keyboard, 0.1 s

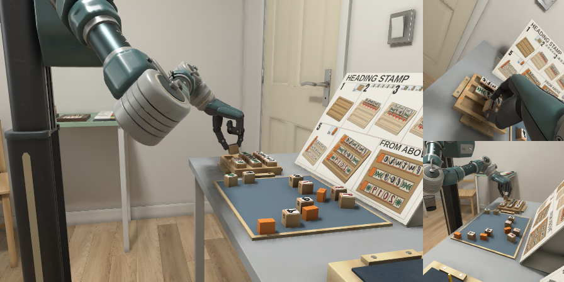R 59 192 902, 16 99 4, 97 -17 19, 11, tips 15 28 124, 15 63 125, 7 45 63, -10 43 56, -22 42 51. Base. Camera 263, 0 20 98, 100 0 0

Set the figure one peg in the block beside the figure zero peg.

> d1 f3 x11
